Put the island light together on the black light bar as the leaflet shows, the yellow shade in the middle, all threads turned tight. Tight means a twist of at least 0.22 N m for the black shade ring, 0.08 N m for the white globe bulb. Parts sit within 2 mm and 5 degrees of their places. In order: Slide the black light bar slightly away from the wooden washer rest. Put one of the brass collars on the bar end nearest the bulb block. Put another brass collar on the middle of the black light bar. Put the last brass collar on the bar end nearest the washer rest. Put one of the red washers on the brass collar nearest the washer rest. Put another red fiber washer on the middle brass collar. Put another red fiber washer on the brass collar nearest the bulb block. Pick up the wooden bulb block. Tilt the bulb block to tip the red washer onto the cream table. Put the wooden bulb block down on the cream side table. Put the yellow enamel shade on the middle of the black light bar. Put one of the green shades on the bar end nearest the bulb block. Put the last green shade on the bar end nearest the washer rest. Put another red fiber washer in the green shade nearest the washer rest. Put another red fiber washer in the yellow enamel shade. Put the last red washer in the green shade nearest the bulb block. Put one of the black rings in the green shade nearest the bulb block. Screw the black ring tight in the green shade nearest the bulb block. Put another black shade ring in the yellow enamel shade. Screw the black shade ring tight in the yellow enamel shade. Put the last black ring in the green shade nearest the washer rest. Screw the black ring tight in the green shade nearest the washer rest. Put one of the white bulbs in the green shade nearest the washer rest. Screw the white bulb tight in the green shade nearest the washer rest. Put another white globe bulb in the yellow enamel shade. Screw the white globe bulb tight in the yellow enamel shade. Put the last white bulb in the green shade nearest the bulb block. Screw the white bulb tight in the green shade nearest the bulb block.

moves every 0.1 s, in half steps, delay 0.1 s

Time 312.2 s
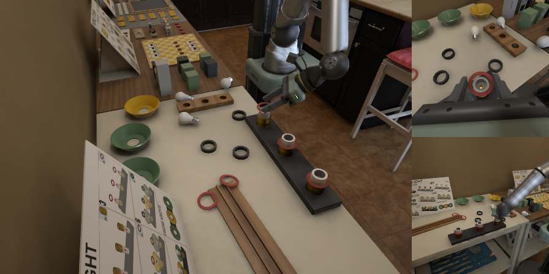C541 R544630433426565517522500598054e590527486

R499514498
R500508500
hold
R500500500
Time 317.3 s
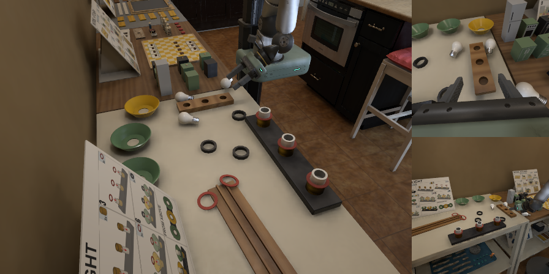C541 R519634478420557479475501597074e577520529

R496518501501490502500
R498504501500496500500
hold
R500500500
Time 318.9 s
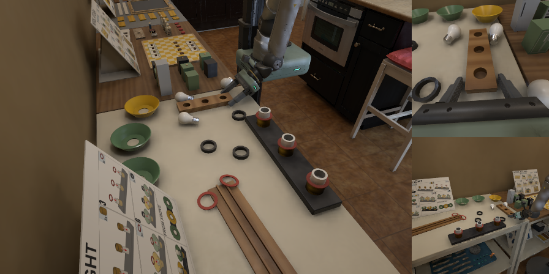C541 R515651477420556476471500596062e578531509

hold
hold
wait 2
R500480500
R500456500
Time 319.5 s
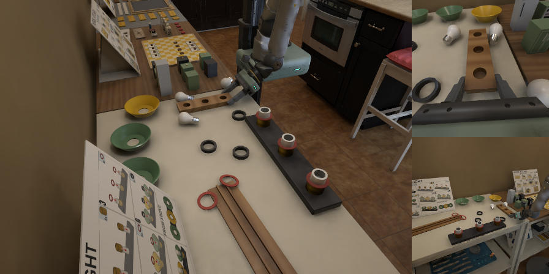C541 R515649477421556476471500596060e578530511

R501434502
R500424500
R498436501
R499454498
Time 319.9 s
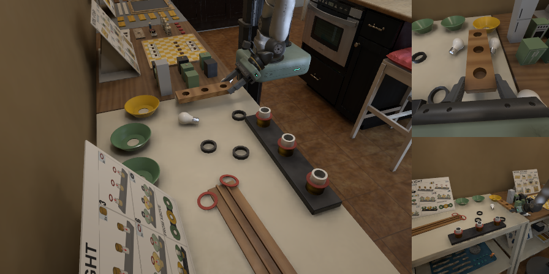C541 R515635477421556476471500596060e577520528

R499476498
hold
hold
hold
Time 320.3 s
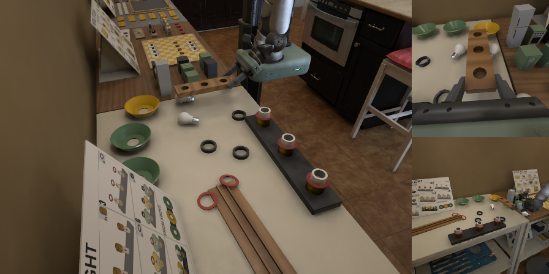C541 R515632477421556476471500596060e576519531

B502500500
B510500500
B524500500
B538500500
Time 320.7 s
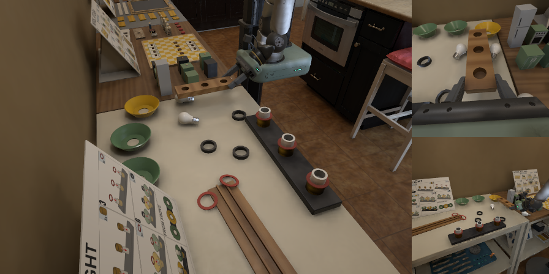C541 R517632473421556476471500596060e578519526

R501500498 B548500500
B550500501
B545500501
B533500500
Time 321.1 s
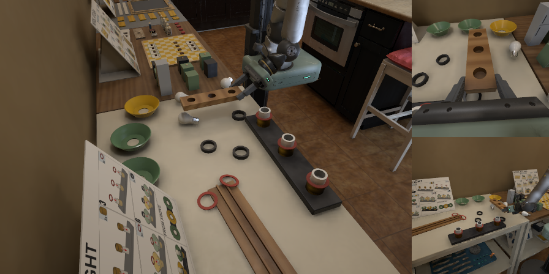C541 R523632452421556476471500596060e584519506

B517500500
hold
hold
hold
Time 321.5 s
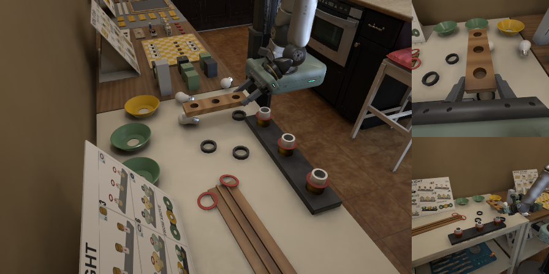C541 R525632448421556476471500596060e585519502

hold
hold
R500474500489504497500
R502444499477510492500
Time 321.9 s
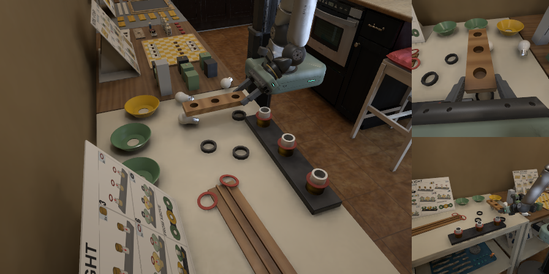C541 R525630448421556475472503596060e585518505

R500418500467516487500
R501402496460522485500
R501396496452524481500
R503396489447526478500
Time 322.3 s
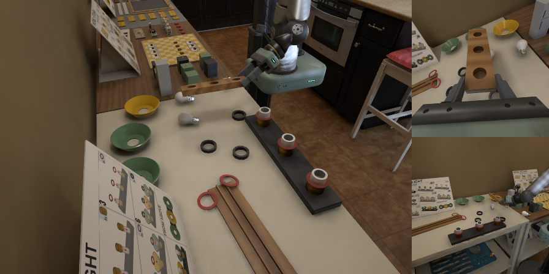C541 R525609447424558470490535593060e580512529

R504404474442532474500
R508416451436536469500
R512438431433536466500
R517460413434536464500
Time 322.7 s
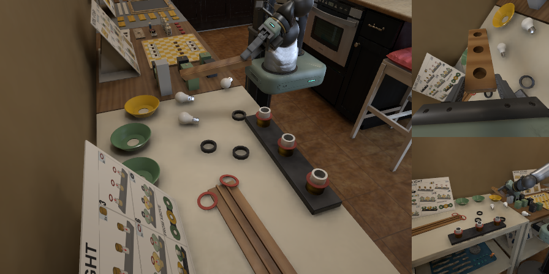C541 R527591437429559462526572564060e579512538

R521482397436536461500
R522496387436536461500
R523504382437538459500
R524508380440538455500
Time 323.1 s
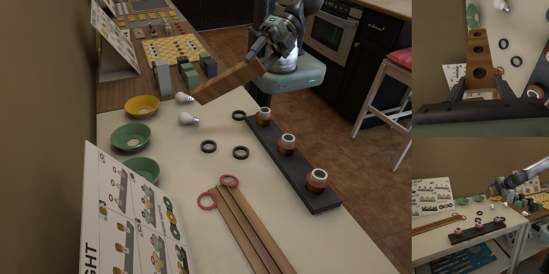C541 R531589413436560452563577512060e582513521

R524508380442538453500
R522506380442538453500
R522506380443538450500
R524508380444536448500
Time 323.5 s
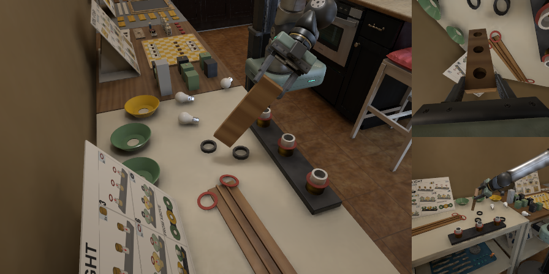C541 R536591386443560444582542461060e586519500

R524508380446536447500
R524508380450538444500
R525508377451538444500
R524506373451536444500
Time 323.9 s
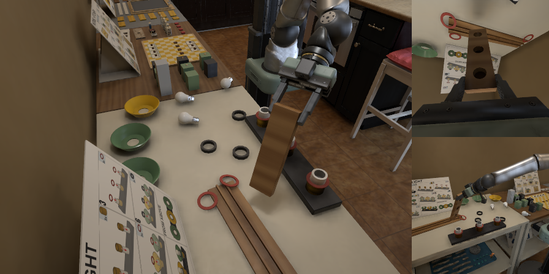C541 R542593359451559436571485431060e587531481

R526508373453536441500
R523512376457536440500
R521526385458534439500
R519544398460534439500
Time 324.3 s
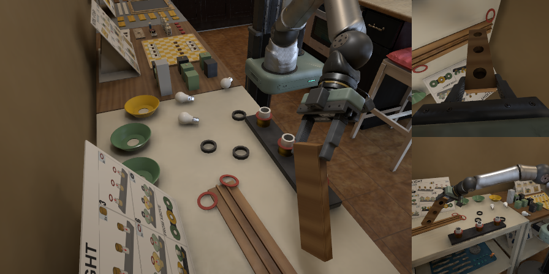C541 R547596331459557429531436430060e584550462

R516564424465530442500
R510578451470526451500
R505570475478520463500
R503554491487512477500
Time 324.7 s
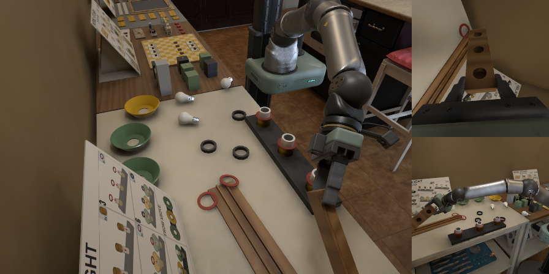C541 R550611319466555424489417445060e584565452

R499530498495506489500
hold
hold
R500498500498500499500
hold
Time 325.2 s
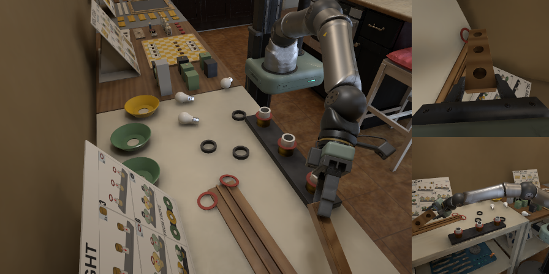C541 R550615319466555424484417447060e584567451

hold
R499514502500498500500
R499528502
R499534502
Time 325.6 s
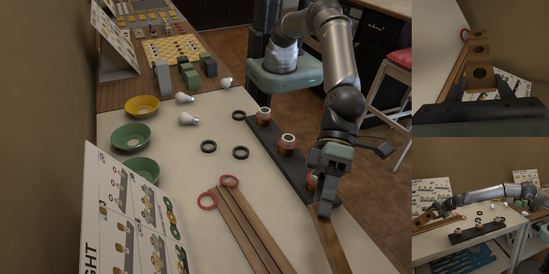C541 R550617319467555423483417447060e584567451

R499532504
R494522521
R488510541
R485502555
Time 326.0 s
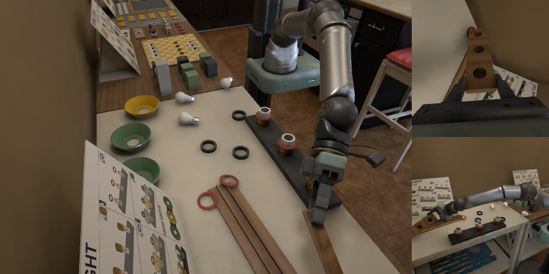C541 R548623322467554423483416448060e587564453

R482500558
R483500560
R483500560
R482500558
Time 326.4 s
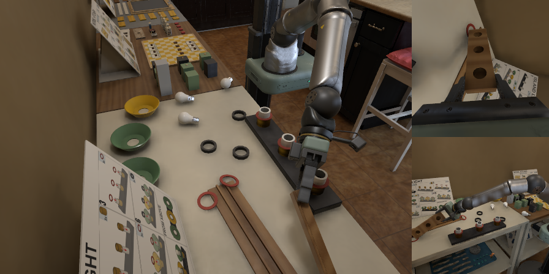C541 R545623335467554423484416448060e589553460

R482500558
R484502557
R482502558
R482500558
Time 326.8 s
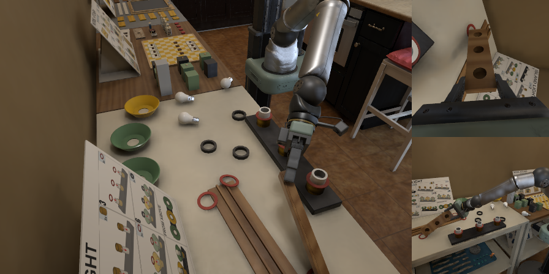C541 R541623348467554423484416448060e590544466

R482500558e502470527
R482502558e502472527
R484502557e500474527
R482500558e498474528
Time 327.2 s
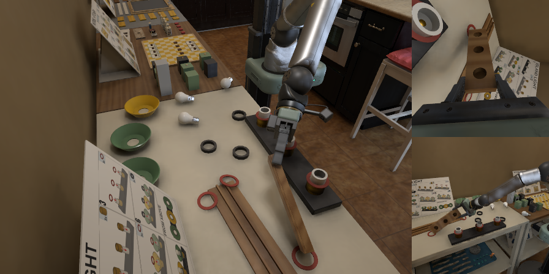C541 R537623361467554423483416448060e591538473

R482500558e496474528
R482502558e496476528
R482502558e494476529
R482500558e494476529
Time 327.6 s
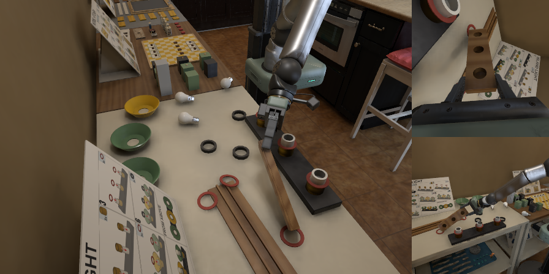C541 R533623374467554423483416448060e590533479

R482500558e492476530
R484502557e490478528
R482502558e490480528
R480500558e490480530
